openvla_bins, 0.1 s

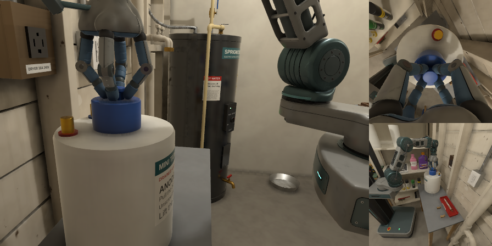R -128 -61 453, -5 95 29, -3 -29 95, 21, tips 0 -20 156, 19 0 156, 0 20 156, -21 0 156. Camera 399, 4 -96 -29

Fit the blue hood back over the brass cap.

128 131 129 128 128 128 10 128 128 128 128 128 128 128 128 128 128 128 128
